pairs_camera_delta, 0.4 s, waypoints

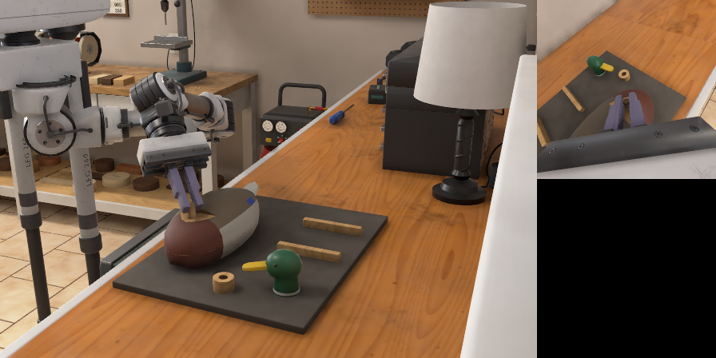R -124 38 1035, 35 83 -44, -90 16 -41, 11. Base. Camera 1508, -1 -94 -33

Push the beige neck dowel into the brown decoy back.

position x=+0 y=+3 z=+1 grip=+11 | base forward=+0 left=+0 turn_left=+0.0
